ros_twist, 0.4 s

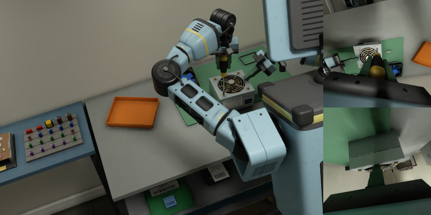R 553 21 113, 3 80 -60, -100 3 0, 0. L 495 152 270, 0 -1 -100, 34 94 0, 31. Base. Camera -572 575 1235, 69 -10 -71, -26 -96 -13

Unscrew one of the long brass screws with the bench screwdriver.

right_twist: {linear: {x: 0.000, y: 0.000, z: 0.000}, angular: {x: 0.00, y: 0.00, z: 0.00}}
right_gripper: {position: 0.000}
left_twist: {linear: {x: 0.003, y: -0.006, z: -0.010}, angular: {x: 0.00, y: 0.01, z: 1.28}}
left_gripper: {position: 0.000}
cmd_vel: {linear: {x: 0.000, y: 0.000}, angular: {z: 0.000}}
